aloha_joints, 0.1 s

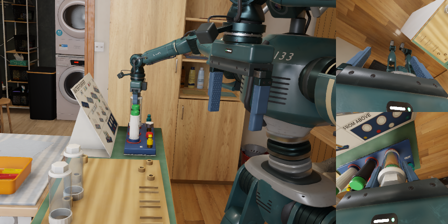R joints 50 105 -84 62 -65 67 161, 176 -755 142, 0 0 -100, -49 -87 0, 56. L joints 140 50 -116 117 123 -90 59, 362 207 374, 0 0 -100, 0 -100 0, 110. Torso joints 479. Base. Camera 713 658 515, -43 -87 -25, -90 43 7
[2.436, 0.878, -2.017, 2.034, 2.147, -1.575, 1.035, 1.00, 0.878, 1.840, -1.460, 1.079, -1.128, 1.174, 2.816, 0.51, 0.479, 0.000, 0.000, 0.000]

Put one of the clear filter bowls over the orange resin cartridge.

[2.435, 0.878, -2.017, 2.033, 2.147, -1.575, 1.035, 1.00, 0.877, 1.838, -1.460, 1.079, -1.128, 1.172, 2.818, 0.61, 0.479, 0.000, 0.000, 0.000]
